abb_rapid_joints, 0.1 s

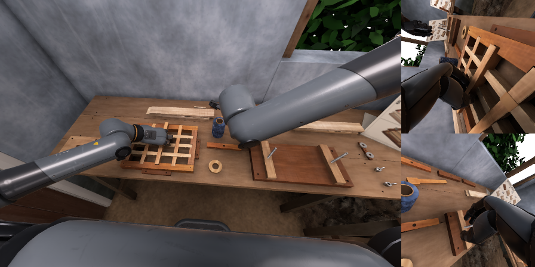R joints 119 57 -118 140 84 -88 145, 423 -153 162, -15 -13 -98, 65 -76 1, 26, tips 17 26 123, 25 68 125, 6 68 125, -13 40 67. L joints 1 75 -31 132 62 -31 -55, 475 199 37, 57 1 -82, 1 100 2, 11, tips 17 -32 123, 25 -59 125, 6 -59 124, -13 -42 57. Torso joints 636. Base. Head 4 54. Camera 123 5 581, 59 4 -81, 7 -100 0
T_ROB_R: MoveAbsJ [118.9,56.9,-117.6,140.5,83.7,-88.1,145.1], vmax, fine, tool0;
T_ROB_R: g_MoveTo 25.9;
T_ROB_R: Set_thumb [16.6,25.8,123.3];
T_ROB_R: Set_index [25.4,68.1,124.5];
T_ROB_R: Set_middle [5.6,68.2,124.8];
T_ROB_R: Set_ring [-13.1,40.2,66.5];
T_ROB_L: MoveAbsJ [1.5,75.4,-31.3,132.3,62.4,-31.3,-54.9], vmax, fine, tool0;
T_ROB_L: g_MoveTo 10.7;
T_ROB_L: Set_thumb [16.8,-32.0,123.2];
T_ROB_L: Set_index [24.6,-59.3,124.7];
T_ROB_L: Set_middle [5.6,-59.2,124.4];
T_ROB_L: Set_ring [-13.5,-42.0,56.6];
Set_torso [635.6];
Set_base [0.0,0.0,0.0];
Set_head [4.0,54.0];

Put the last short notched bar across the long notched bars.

T_ROB_R: Set_thumb [16.5,25.8,123.4];
T_ROB_R: Set_index [25.7,68.6,124.6];
T_ROB_R: Set_middle [5.6,67.9,124.8];
T_ROB_R: Set_ring [-13.2,40.2,66.6];
T_ROB_L: MoveAbsJ [1.0,75.5,-31.3,132.4,62.1,-30.9,-55.1], vmax, fine, tool0;
T_ROB_L: g_MoveTo 0.0;
T_ROB_L: Set_thumb [18.5,-49.5,117.6];
T_ROB_L: Set_index [23.6,-50.1,121.6];
T_ROB_L: Set_middle [5.6,-50.6,120.7];
T_ROB_L: Set_ring [-13.2,-41.2,57.1];
Set_base [0.1,0.0,0.0];
Set_head [4.1,53.9];
